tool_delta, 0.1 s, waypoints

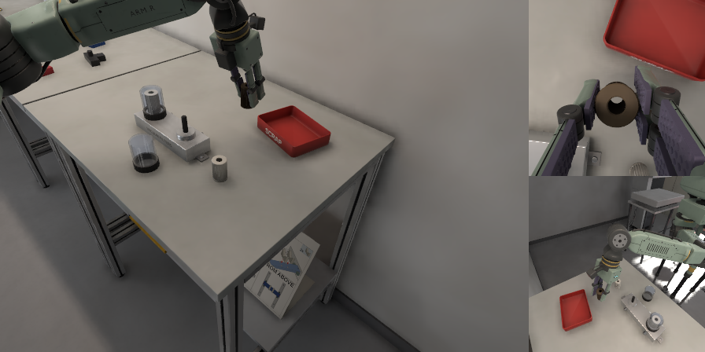R -17 345 674, 20 94 28, 81 0 -58, 31. Base. Camera 1326, 3 66 75, 100 -5 0

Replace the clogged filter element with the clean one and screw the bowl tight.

R543545548497502507495 B500500500
